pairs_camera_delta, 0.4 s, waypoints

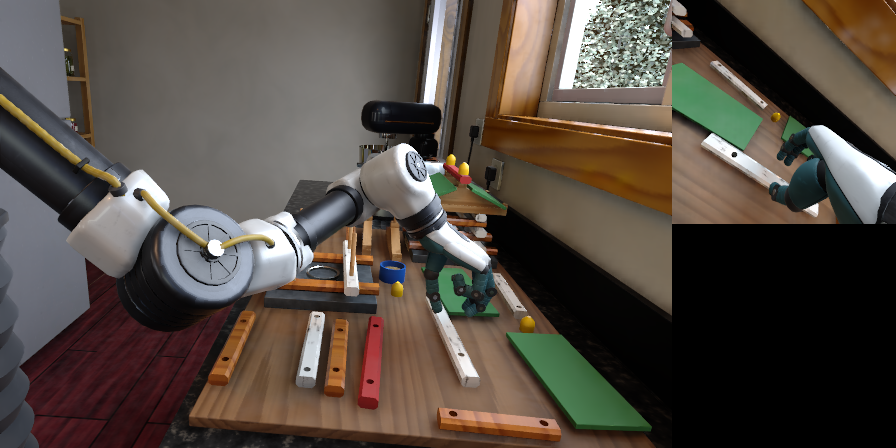R 177 122 669, -4 96 28, 100 4 1, 31, tips 15 24 125, 23 70 125, 7 70 125, -10 40 66, -22 39 59. Base. Camera 366, 6 -96 -28

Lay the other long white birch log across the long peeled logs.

position x=-3 y=+41 z=+12 rotation rx=+0.0 ry=+0.1 rz=-0.2 grip=-1 thumb thumb_x=+0 thumb_y=+0 thumb_z=+0 index index_x=+0 index_y=+0 index_z=+0 middle middle_x=+0 middle_y=+0 middle_z=+0 ring ring_x=+0 ring_y=+0 ring_z=+0 little little_x=+0 little_y=+0 little_z=+0 | base forward=+0 left=+0 turn_left=+0.0
